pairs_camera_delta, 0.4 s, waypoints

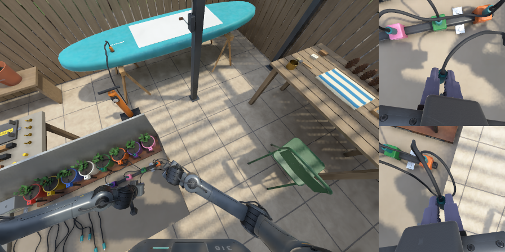R -121 248 756, -28 14 95, 61 -73 29, 13. L -287 351 741, -3 21 98, 100 -6 5, 13. Base. Head 0 66. Camera 954, 0 -41 -91

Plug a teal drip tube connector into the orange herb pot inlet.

R: position x=-88 y=-79 z=+14 rotation rx=+12.3 ry=-14.3 rz=+8.6 grip=-12 | L: position x=-102 y=-89 z=-1 rotation rx=+26.1 ry=-2.5 rz=-0.3 grip=-12 | base forward=+0 left=+0 turn_left=+0.0
